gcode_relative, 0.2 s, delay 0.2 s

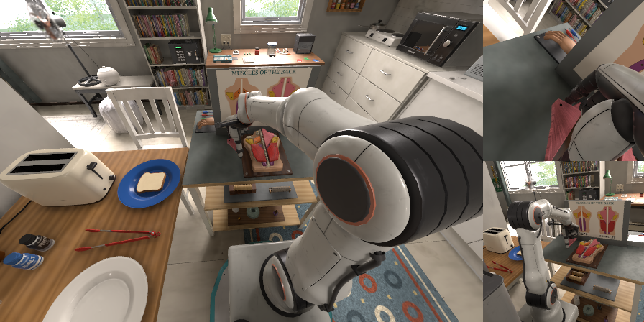R 593 129 865, -3 -1 -100, 96 26 -3, 85, tips 21 -6 177, 21 137 179, 9 64 92, -14 60 82, -31 58 74. Base. Camera 19 150 1392, 66 -6 -75, -9 -100 0

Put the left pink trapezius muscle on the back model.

G91 G1 X15.4 Y-40.0 Z3.2 A-0.3 B0.5 C0.2 S69.8
